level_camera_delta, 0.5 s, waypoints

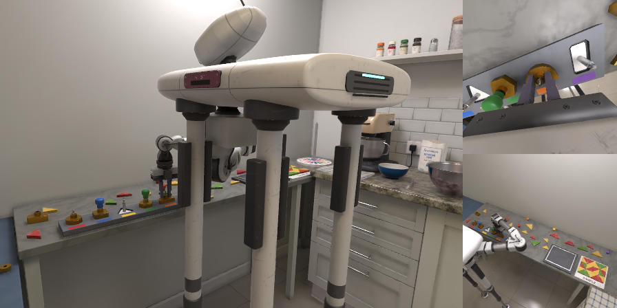R -275 405 1157, 0 100 0, 86 0 51, 20. Base. Camera 1320, 0 19 98, 100 -2 0

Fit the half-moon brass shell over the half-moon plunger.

R500500500500500500514 B500500500
